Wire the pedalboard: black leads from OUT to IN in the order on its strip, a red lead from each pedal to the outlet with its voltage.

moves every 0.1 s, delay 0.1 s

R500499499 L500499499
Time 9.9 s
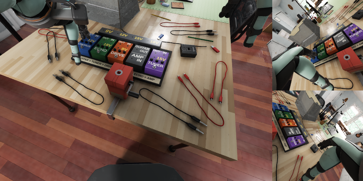C558 R545534305500600500498500600081t513490603i518589604m503590605e614514261 L463553312500600500502500400081t513510603i518411604m503410605e390521276 E499544

Lm500501500
Li498500500m500516499
Li496500500m500537488
Li496500500m501547468
Li497500500m502535463
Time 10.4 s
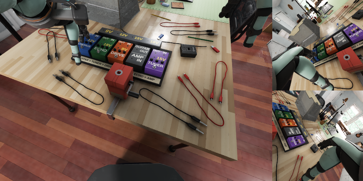C558 R545534305500600500498500600081t513490603i518589604m503590605e614514261 L463553312500600500502500400069t513510603i514411604m504448592e390521276 E499544

hold
hold
Lm500501494
Lm500500496
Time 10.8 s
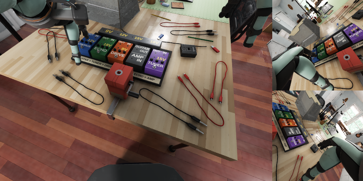C558 R545534305500600500498500600081t513490603i518589604m503590605e614514261 L463553312500600500502500400061t513510603i513411604m505464566e390521276 E499544

R501496499500500501500 Lm500500497
R505493499501501502500
R512489500501502505500
R519485501501503509500
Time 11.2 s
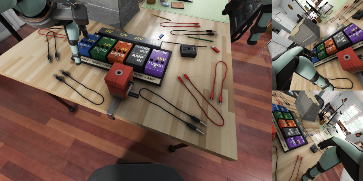C558 R547533305497600501499499600081t513490603i518589604m503590605e615514259 L463553312500600500502500400061t513511603i513411604m505464563e390521276 E499544

R528484502501505512500 L500498498
R536486503502506516500
R541493503502507518500
R542503503502507518500
